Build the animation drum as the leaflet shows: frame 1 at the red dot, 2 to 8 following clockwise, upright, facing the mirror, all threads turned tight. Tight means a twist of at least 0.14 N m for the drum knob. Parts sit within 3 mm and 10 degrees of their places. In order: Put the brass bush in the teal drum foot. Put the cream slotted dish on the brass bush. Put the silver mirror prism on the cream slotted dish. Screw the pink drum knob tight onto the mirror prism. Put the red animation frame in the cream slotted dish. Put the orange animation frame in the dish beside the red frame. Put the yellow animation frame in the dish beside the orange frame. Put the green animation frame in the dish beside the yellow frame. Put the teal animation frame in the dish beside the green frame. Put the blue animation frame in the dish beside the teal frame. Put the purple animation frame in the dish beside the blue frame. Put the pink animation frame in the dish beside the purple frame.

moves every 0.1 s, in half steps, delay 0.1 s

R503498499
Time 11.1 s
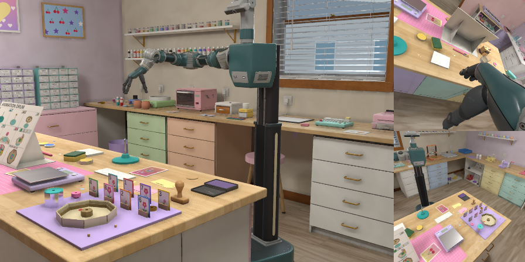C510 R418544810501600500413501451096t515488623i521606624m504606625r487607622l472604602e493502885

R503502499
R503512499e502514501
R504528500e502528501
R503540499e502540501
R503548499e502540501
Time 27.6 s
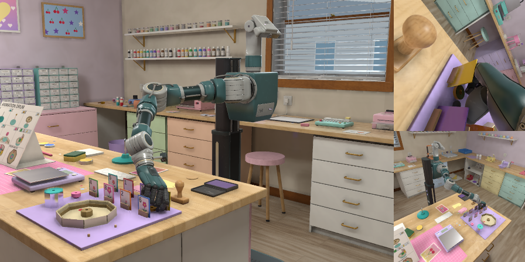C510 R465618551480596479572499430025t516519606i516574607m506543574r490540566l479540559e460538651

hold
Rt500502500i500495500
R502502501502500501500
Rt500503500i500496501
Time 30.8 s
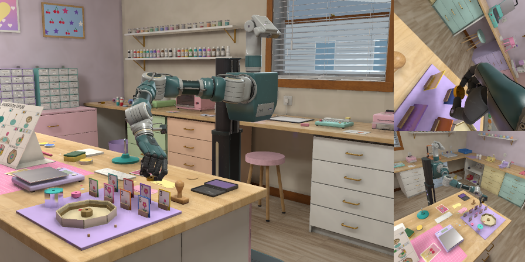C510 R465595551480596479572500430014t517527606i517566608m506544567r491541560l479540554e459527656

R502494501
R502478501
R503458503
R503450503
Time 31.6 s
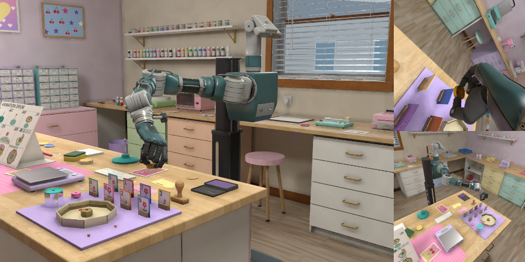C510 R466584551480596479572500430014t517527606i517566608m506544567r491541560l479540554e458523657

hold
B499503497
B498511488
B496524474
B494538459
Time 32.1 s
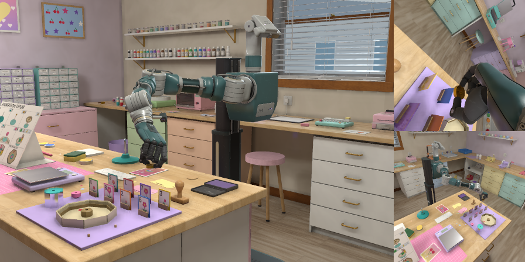C510 R464585553480596480571500429014t517527606i517566608m506544567r491541560l479540554e459523660

B492549447
R501494507 B491558438
B491563433
B491566429
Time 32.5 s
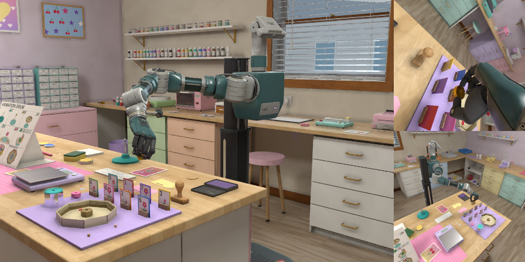C510 R453584584477596483560500420014t517527606i517566608m506544567r491541560l479540554e461523690

B491566429
B491564431
B492558437
B493550446
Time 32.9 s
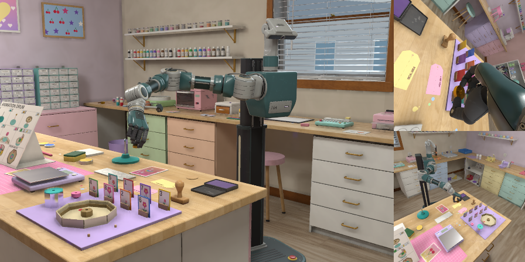C510 R443584630474596487543500410014t517527606i517566608m506544567r491541560l479540554e473523732

B494540457
B495528469
B497515483
hold
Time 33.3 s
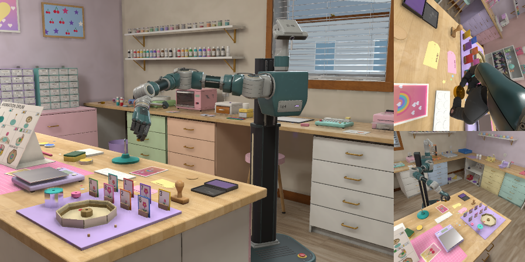C510 R443584658473596491531500405014t517527606i517566608m506544567r491541560l479540554e486524757

hold
hold
hold
hold
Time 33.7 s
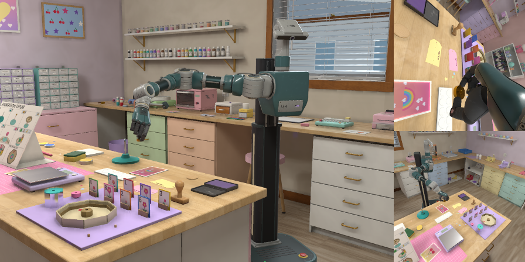C510 R442585662473596491530500405014t517527606i517566608m506544567r491541560l479540554e486524758

hold
hold
hold
hold
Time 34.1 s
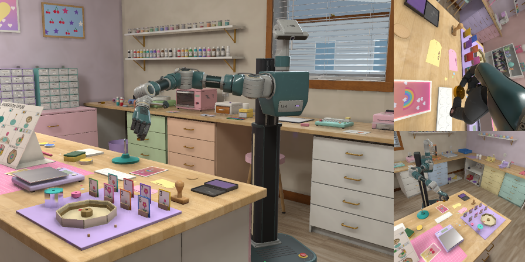C510 R442584662472596491530500404014t517527606i517566608m506544567r491541560l479540554e487523759

hold
R495506511500510500500
R487516523500522500500
R476528537500538500500
R467534547499548502500
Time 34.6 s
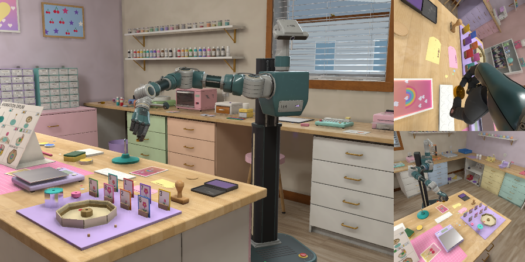C510 R441586664472596494523500403014t517527606i517566608m506544567r491541560l479540554e487522760

R461540555499554502500
R461544557500558500500i501496498
R461546555500558500500i501495498m500500499r499501500
R464546549500556500500t499502499i501494497m500500498r499501499l500501499
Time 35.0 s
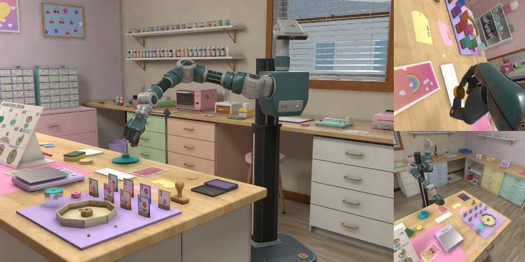C510 R432594676471596504485500401014t517527606i517566608m506544567r491541560l479540554e489512761

R475540535500542500500t499503499m500500497r499501498
R485534522500530500500i501494497l500501498
R491534515500522500500m500501498r500501498
R494548513t500502500i501495498r500501498
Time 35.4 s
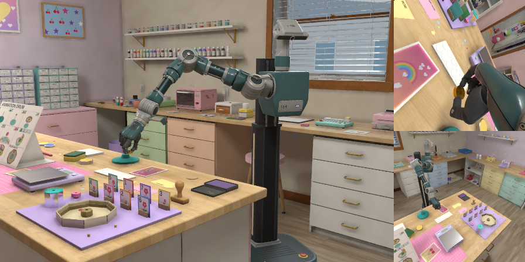C510 R426603684474596513456500410014t517527606i517566608m506544565r490542558l478541553e491500744

R498558510t499500500i501497499m501500500r500501500
R499558506m500499502r500500501l501499501
R503548503m500499503r500499502l501499502
R504528502t500501499r500499502
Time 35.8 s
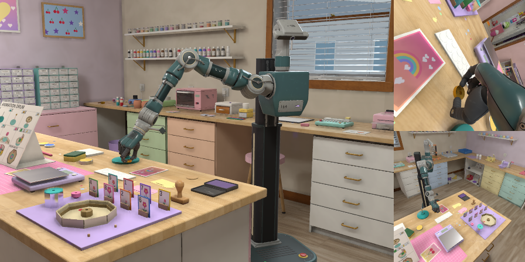C510 R425613686475596514451500413014t517526607i518566608m506545564r490542557l478542552e491502729

hold
R504498502501502503500
hold
hold
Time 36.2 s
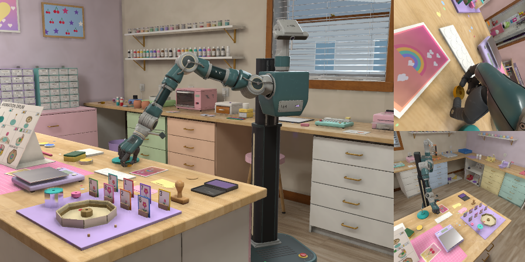C510 R424618687475596515450500413014t517526607i518566608m506544567r490541559l479541554e491505725

hold
hold
hold
R507498499
hold
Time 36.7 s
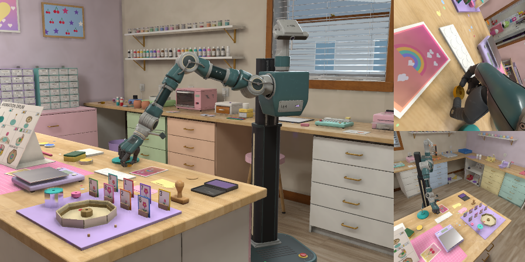C510 R424618687474596515450500413014t517526607i518566608m506544567r490541559l479541554e491504724

hold
hold
R504502500
R504506500
R505510498
